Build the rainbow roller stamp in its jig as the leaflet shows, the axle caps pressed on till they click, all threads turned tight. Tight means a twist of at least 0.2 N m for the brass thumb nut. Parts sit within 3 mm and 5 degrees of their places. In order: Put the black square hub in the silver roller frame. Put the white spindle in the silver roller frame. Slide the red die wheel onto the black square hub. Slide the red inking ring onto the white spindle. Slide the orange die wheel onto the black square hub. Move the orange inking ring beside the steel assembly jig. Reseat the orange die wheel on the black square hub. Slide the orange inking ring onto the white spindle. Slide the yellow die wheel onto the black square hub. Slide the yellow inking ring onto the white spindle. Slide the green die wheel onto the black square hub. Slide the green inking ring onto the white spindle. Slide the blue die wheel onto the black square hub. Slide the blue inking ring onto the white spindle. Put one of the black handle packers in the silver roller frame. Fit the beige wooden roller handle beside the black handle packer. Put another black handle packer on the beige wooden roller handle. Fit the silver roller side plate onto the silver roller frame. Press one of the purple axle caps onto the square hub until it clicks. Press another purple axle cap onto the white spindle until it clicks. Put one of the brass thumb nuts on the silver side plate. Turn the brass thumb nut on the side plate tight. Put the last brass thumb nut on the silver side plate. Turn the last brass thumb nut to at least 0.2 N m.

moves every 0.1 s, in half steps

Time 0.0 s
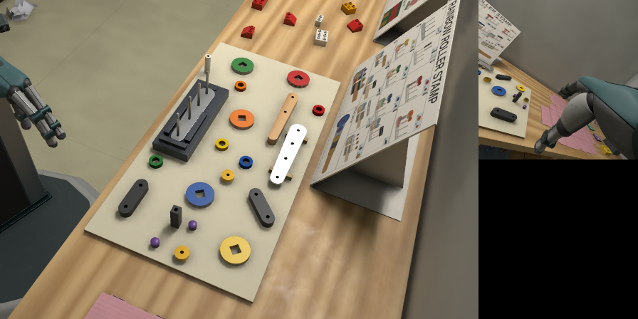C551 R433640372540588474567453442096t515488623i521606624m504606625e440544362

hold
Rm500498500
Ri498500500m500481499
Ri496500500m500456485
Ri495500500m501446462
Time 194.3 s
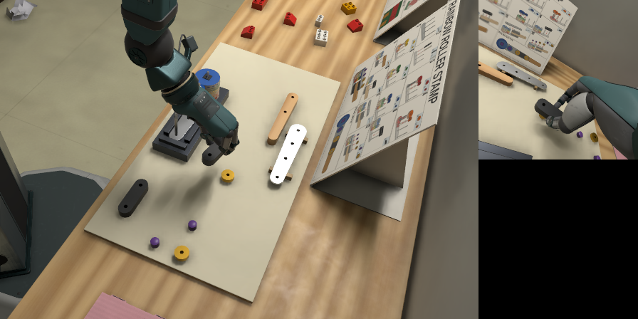C551 R502664394509599512584499446011t515529624i515564625m507544563e471525399

R442472584500486500500
R445472583502486501500
R447474578502484501500
R453476567500486500500
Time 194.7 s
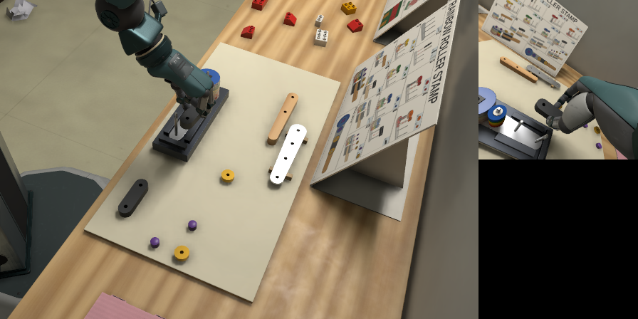C551 R490658410507599513589499455011t515529624i515564625m507544563e473520408

R467484549502490501500
R480490533502494501500
R493496517500496500500
hold
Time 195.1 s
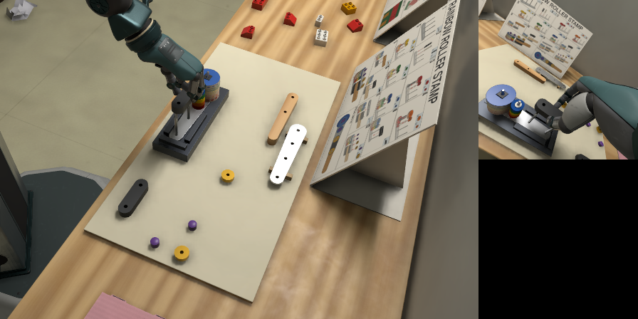C551 R487656416507599514591499459011t515529624i515564625m507544563e474518412

hold
R499500502
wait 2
Rt500510498m500501500
hold
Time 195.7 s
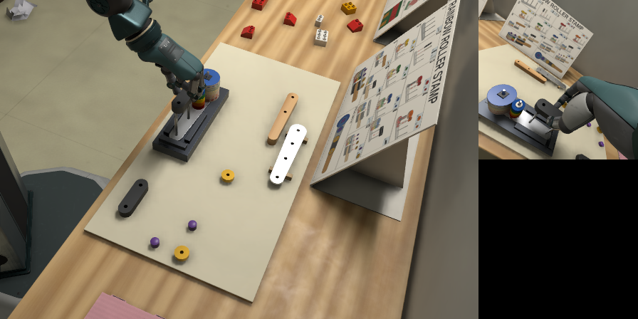C551 R487656416507599514591500459011t515528624i515564625m507545562e474519413

hold
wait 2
R497502501499500502500
R496506500499498502500
R495508502
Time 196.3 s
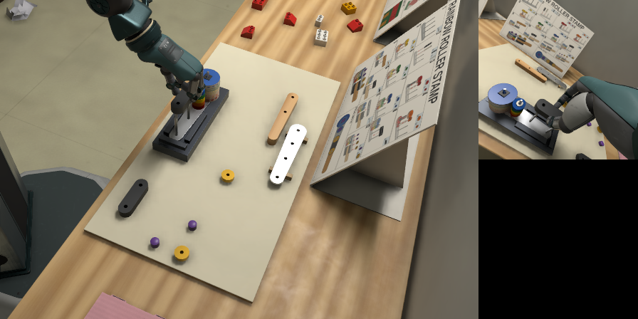C551 R486657416506599514592500460011t515528624i515564625m507545562e474519413

R495508502
R495508502500498500500
R497510501
R497510501
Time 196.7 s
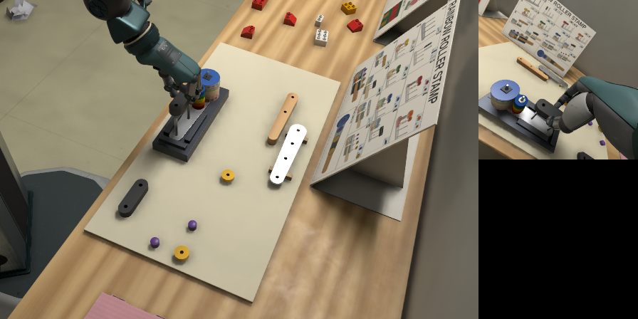C551 R485659416506599513592500461011t515528624i515564625m507545562e475521413

R500510500
R500508500
R500508500
R500508500
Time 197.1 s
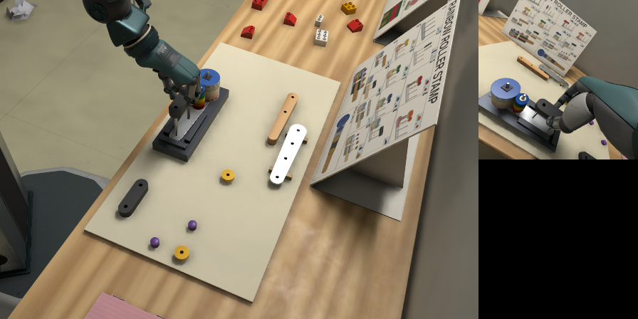C551 R485660416506599513592500461011t514528624i515564625m507545562e475523413

R500498500500500500500
hold
hold
R500500500
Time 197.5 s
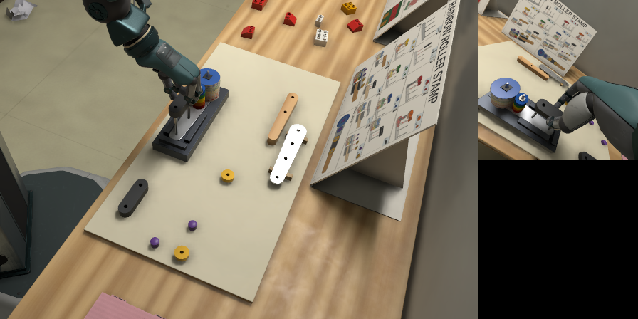C551 R485660417506599513592500461012t515528624i515564625m507545562e475523413

hold
hold
R500494500
R500490500
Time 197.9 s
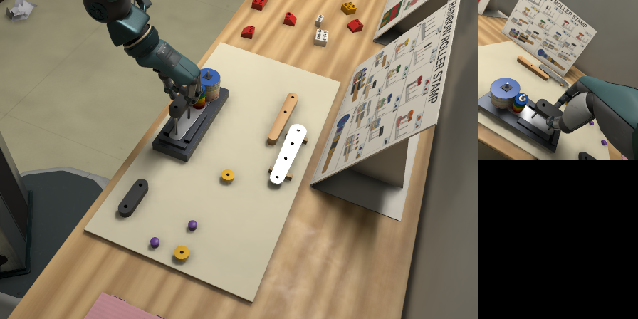C551 R485660417506599513592500461012t515528624i515564625m507545562e475522413

R500492500
R500496500
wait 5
R499500502
hold
hold
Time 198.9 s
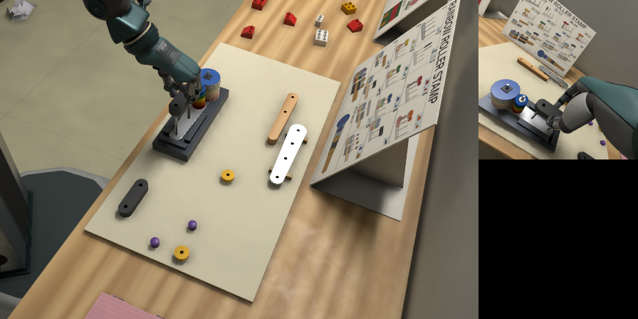C551 R485659417506599513592500461012t515528624i515564625m507545562e475521413

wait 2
R502502501
R503506499
R503508499
R500508500
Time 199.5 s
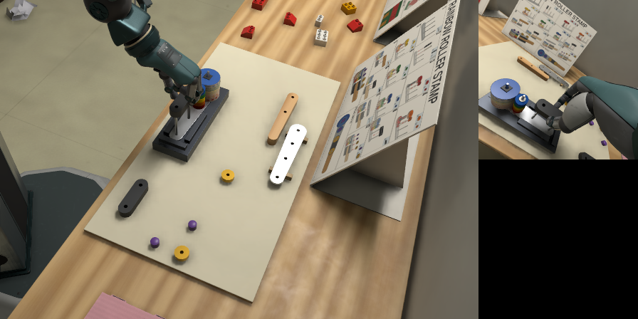C551 R485660417506599513592500461012t515528624i515564625m507545562e475522413

R500508500
R500506500
hold
hold
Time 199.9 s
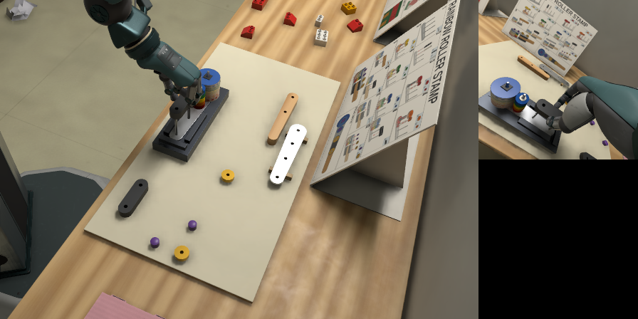C551 R485661417506599513592500461012t515528624i515564625m507545562e475524413

hold
R500508500
R500518500
R500528500
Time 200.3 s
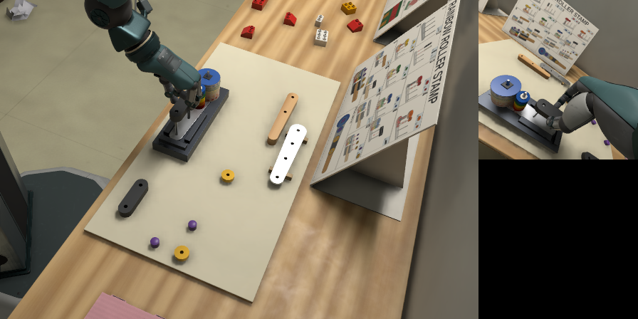C551 R485663417506599513592500461011t515528624i515564625m507545562e476526413

R500532500
R499538502
R500542500
R500540500
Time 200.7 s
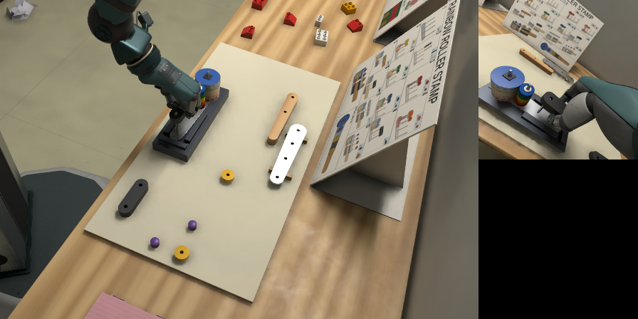C551 R485671417506599513592500461003t515534623i516558623m507545562e477533413

R500530500t500504499i501497499
R500522500t499500500i500501500
R500516500t500497501i500503501
Rt500495501i499505501
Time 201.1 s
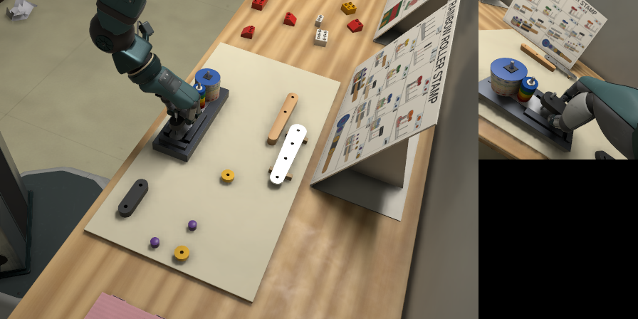C551 R485675417506599513592500461006t515532624i516560624m507546562e478539413

R500502500t500494500i499507500
Rt500492500i499509501m500500502
Rt500493500i499508501m500497505
Ri500506501m500497508
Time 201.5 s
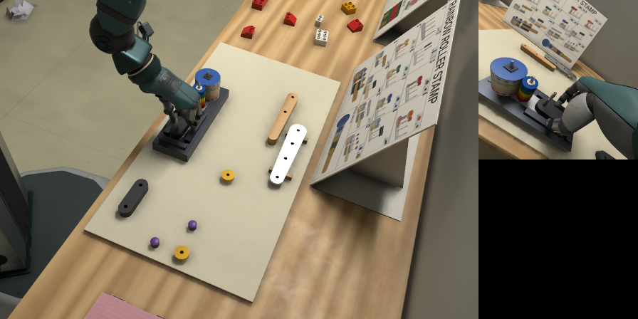C551 R485675417506599513592500461018t515523624i515570625m507543566e478539413

Rm500499508
Rm500501506
hold
R500498500t501499500
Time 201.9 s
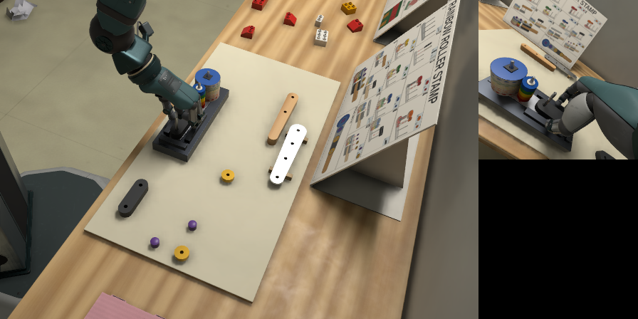C551 R485675417506599513592500461021t515522624i515572625m507544573e478539413

R500488500m500500501
R500472500
R500448500
R500428500
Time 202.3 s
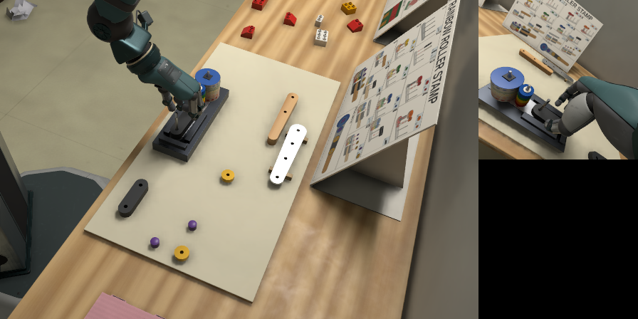C551 R485667417506599513592500461021t515522624i515572625m507543574e477533413

R508426501
R517440505502500501500t500497500i500503500
R543470511504498500500
R571498516
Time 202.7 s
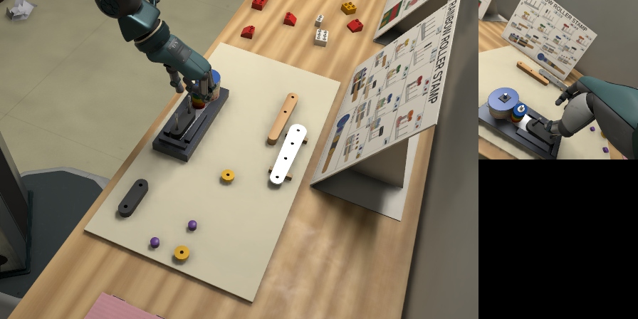C551 R492657418506599515592500461025t515519624i515575625m507544574e474519415

R591518520505498498500
R599528523508500497500
R602530524508500497500
R603530522506500496500
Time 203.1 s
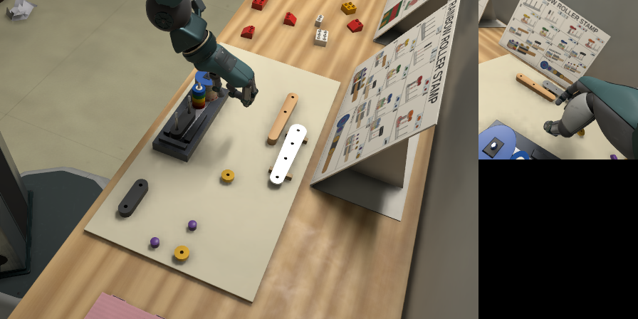C551 R513663423508598520592501462025t515519624i515575625m507544574e476523420

R601532521506502496500
R599532521508502497500
R593532520506502496500
R579532517506502496500
